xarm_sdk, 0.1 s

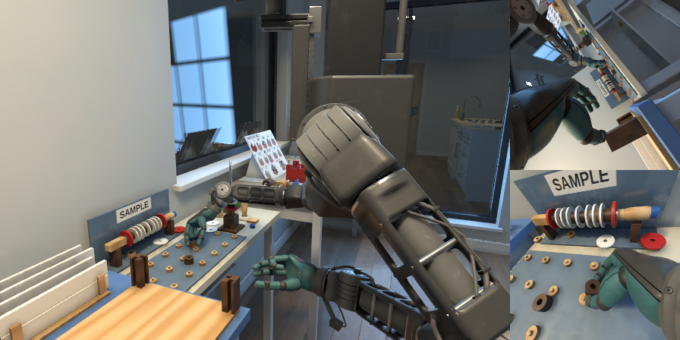R 482 -347 22, -6 69 -72, 93 -22 -29, 16, tips 15 26 124, 15 70 125, 6 43 75, -10 40 66. L 188 42 129, 97 23 -2, -23 97 -1, 45, tips 15 -17 124, 24 -77 126, 7 -77 125, -10 -40 66. Base. Camera 90 781 557, 14 -97 -22, -99 -15 0
right.set_servo_cartesian([482.4, -347.0, 22.1, -158.0, -38.8, 62.6])
right.set_gripper_position(144)
right.move_thumb(15.5, 25.7, 124.4)
right.move_index(15.4, 70.5, 125.1)
right.move_middle(6.3, 43.3, 74.5)
right.move_ring(-9.9, 40.5, 65.9)
left.set_servo_cartesian([188.0, 41.8, 128.6, -158.3, 88.7, -145.2])
left.set_gripper_position(403)
left.move_thumb(15.5, -16.6, 124.1)
left.move_index(23.6, -76.9, 125.8)
left.move_middle(6.5, -77.2, 125.4)
left.move_ring(-10.1, -40.1, 65.9)
base.move(0.0, 0.0, 0.0)

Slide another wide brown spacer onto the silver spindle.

right.set_servo_cartesian([483.7, -348.9, 30.1, -158.0, -38.8, 62.6])
right.set_gripper_position(120)
right.move_thumb(15.5, 26.7, 124.4)
right.move_index(15.4, 69.5, 125.1)
right.move_middle(6.3, 43.3, 74.6)
right.move_ring(-9.9, 40.0, 65.2)
left.set_gripper_position(400)
left.move_thumb(15.4, -16.8, 124.1)
left.move_index(23.7, -76.9, 125.8)
left.move_middle(6.6, -77.0, 125.4)
left.move_ring(-9.9, -40.1, 66.2)
